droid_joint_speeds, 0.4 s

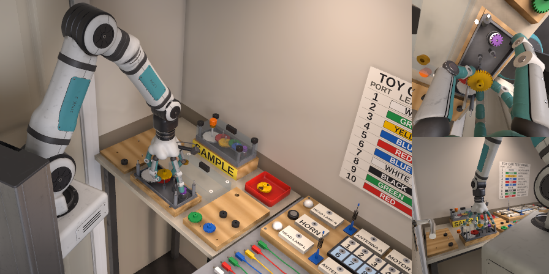R joints 15 21 126 0 33 -152, 461 -105 882, 0 0 -100, -74 68 0, 41, tips 0 -29 146, 89 -29 145, 16 23 146, -17 22 146, -97 -32 142. Torso joints 667. Base. Camera -640 -737 1928, 75 34 -58, 45 -89 7

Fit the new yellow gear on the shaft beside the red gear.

[0.01, 0.01, -0.02, 0.00, 0.00, -0.01, 0.84, 0.000, 0.000, 0.000, 0.000, 0.000, 0.000, 0.000, 0.000, 0.000, 0.000, 0.000, 0.000, 0.000, 0.000, 0.000, 0.000, 0.000, 0.000, 0.000]
